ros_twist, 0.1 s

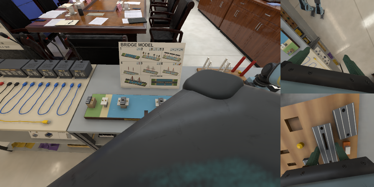R 51 -832 837, 1 0 -100, -76 65 -1, 50. L 358 303 1181, 0 0 -100, 0 100 0, 110. Base. Head -38 51. Camera 124 -47 1392, 50 -39 -78, -61 -79 0

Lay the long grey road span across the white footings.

right_twist: {linear: {x: 0.010, y: 0.018, z: 0.092}, angular: {x: 0.00, y: 0.00, z: 0.00}}
right_gripper: {position: 0.040}
left_twist: {linear: {x: 0.000, y: 0.000, z: 0.000}, angular: {x: 0.00, y: 0.00, z: 0.00}}
left_gripper: {position: 0.110}
cmd_vel: {linear: {x: 0.000, y: 0.000}, angular: {z: 0.00}}
head: {pan: 0.00, tilt: 0.00}
